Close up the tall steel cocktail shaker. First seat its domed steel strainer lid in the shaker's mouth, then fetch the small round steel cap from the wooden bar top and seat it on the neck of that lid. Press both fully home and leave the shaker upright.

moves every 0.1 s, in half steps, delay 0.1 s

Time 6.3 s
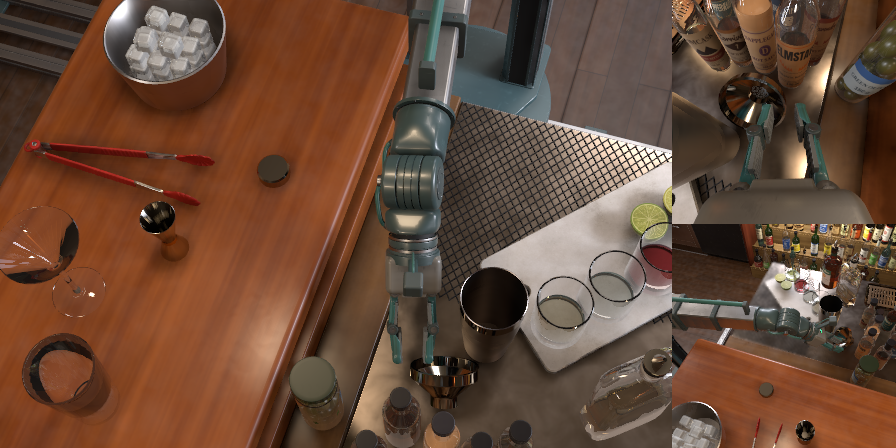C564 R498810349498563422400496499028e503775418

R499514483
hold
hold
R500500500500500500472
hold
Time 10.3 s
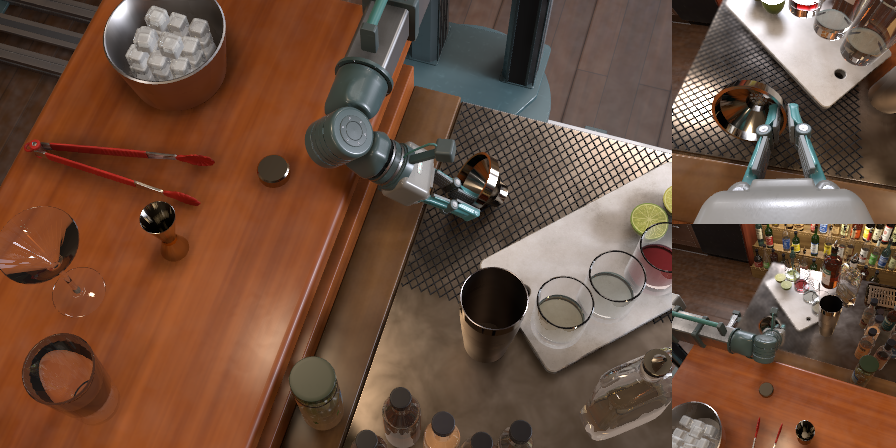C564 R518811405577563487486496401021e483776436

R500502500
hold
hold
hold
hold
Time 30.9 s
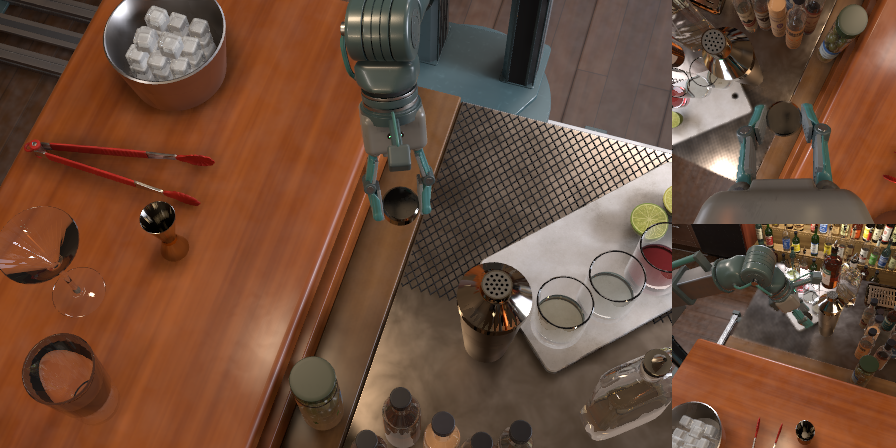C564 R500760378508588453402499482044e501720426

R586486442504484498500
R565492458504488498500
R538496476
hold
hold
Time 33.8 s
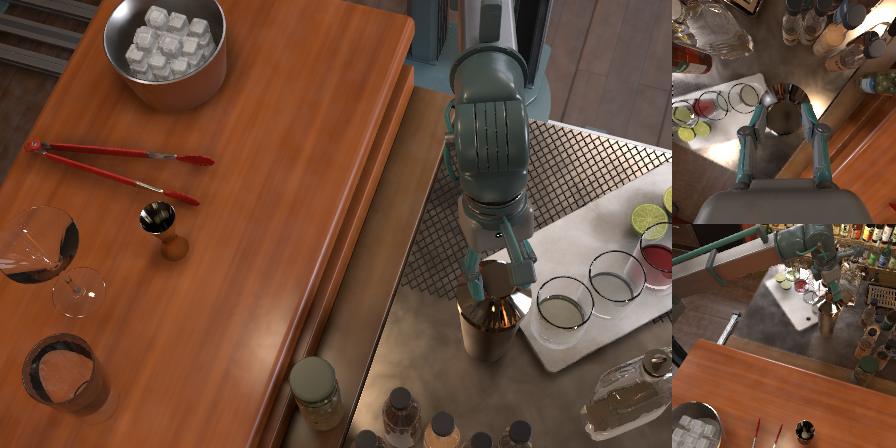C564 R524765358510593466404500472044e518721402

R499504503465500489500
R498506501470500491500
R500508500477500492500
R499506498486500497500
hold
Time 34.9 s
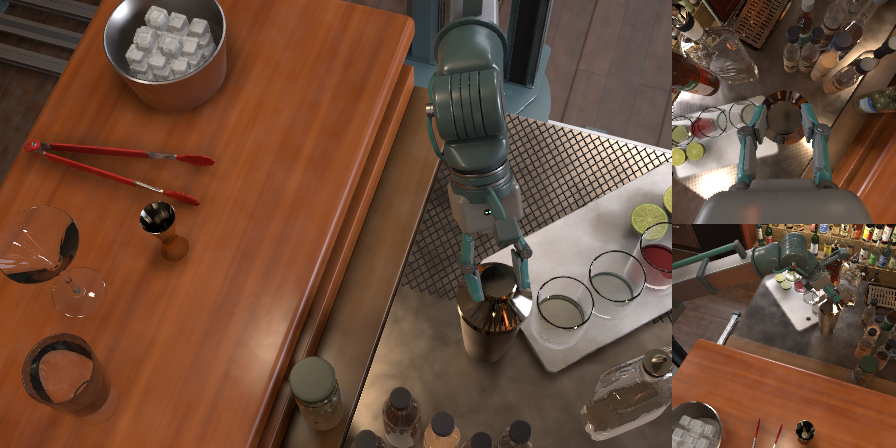C564 R523766358516582445404500472044e516728413

R500510500
R500512500
R500512500
R501512502
R500516500
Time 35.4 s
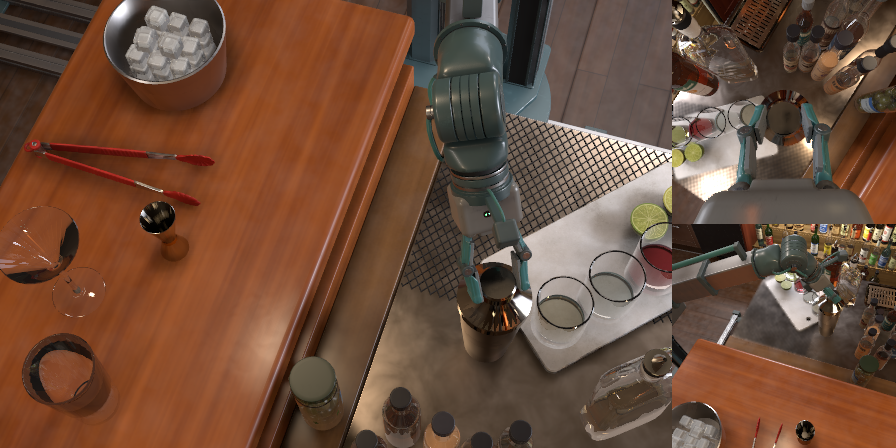C564 R523767358516581444404500472044e516729413

R500520500
R500522500
R500526500
hold
R500524500
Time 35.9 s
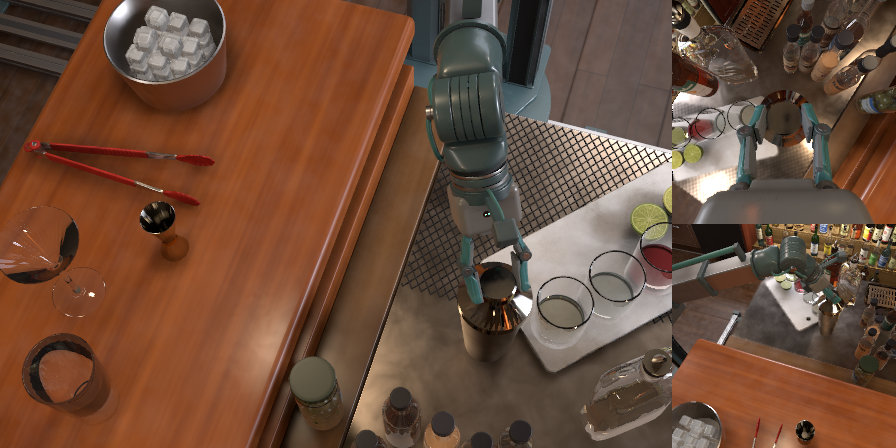C564 R523769358517581444404501473043e516731413

hold
hold
R499512498
R499506498503500501523
hold
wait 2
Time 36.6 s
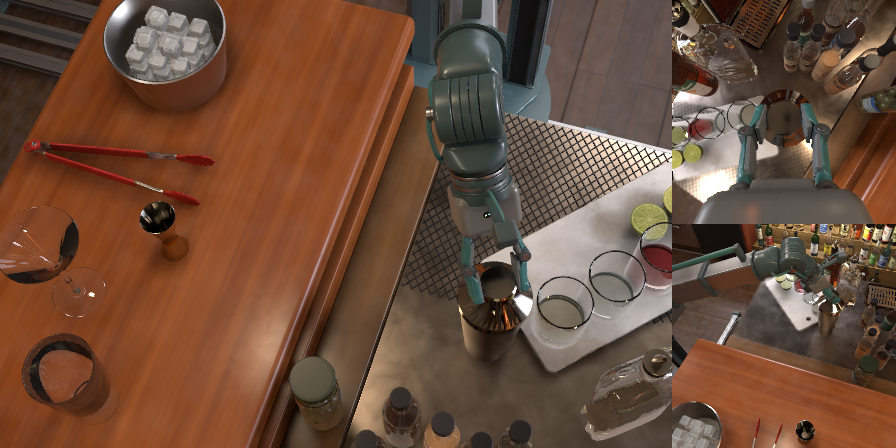C564 R523769358516581444404500473048e516731413

hold
hold
R500496500
R500482500
R500464504500500500509
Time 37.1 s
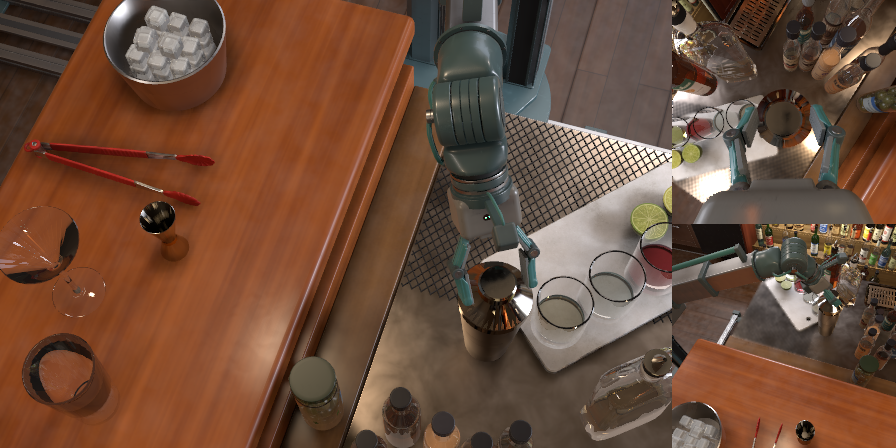C564 R523769358516582444404500473066e516730413

R495438519
R488418540500500500524
R479414565
R477422581500500500513
R478442576
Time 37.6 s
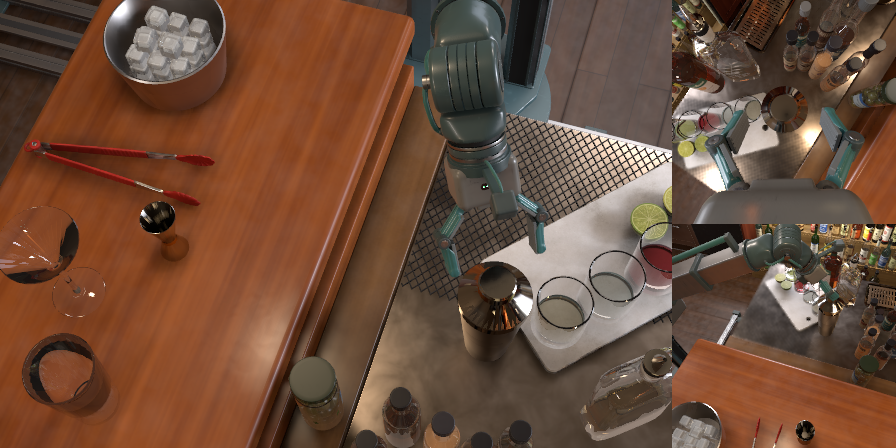C564 R521755365516582444404500473091e513717421

R483460559
R490478532
hold
hold
R500500500
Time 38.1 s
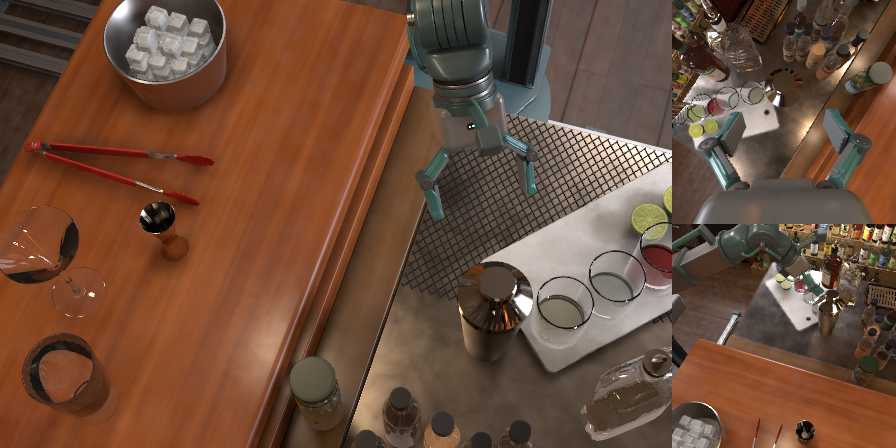C564 R518748375516582444404500473096e512713428

hold
hold
hold
hold
hold
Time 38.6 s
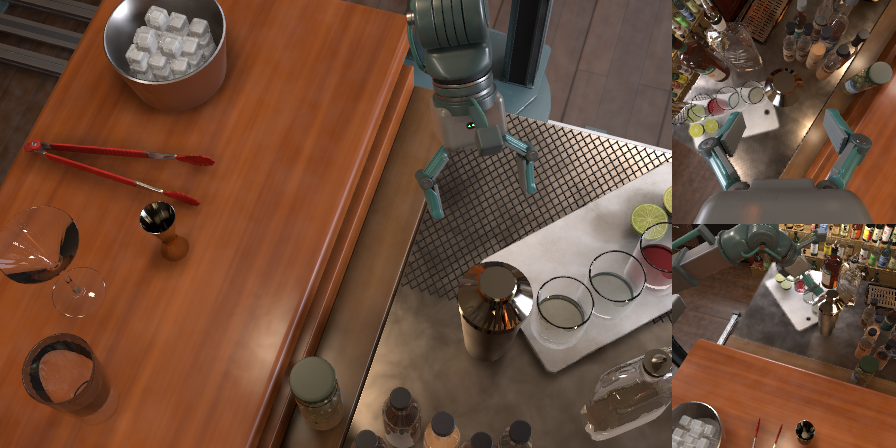C564 R518748374516582445404500473096e512713428

hold
hold
hold
hold
hold
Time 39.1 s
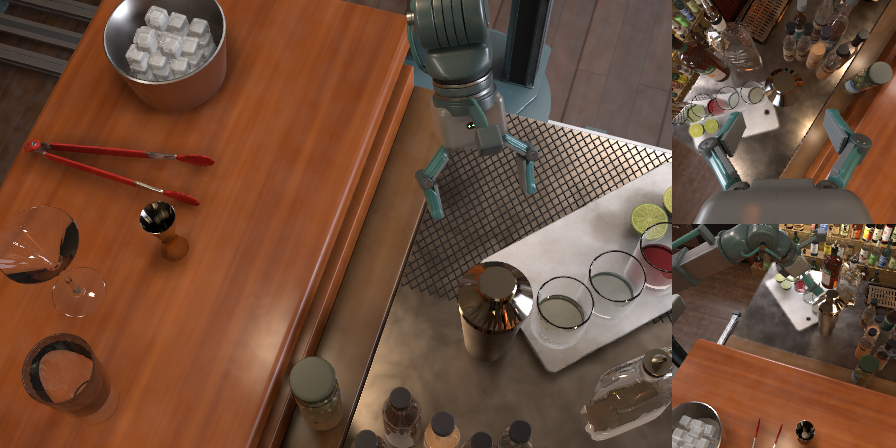C564 R518748374516582445404500473096e512713428

done
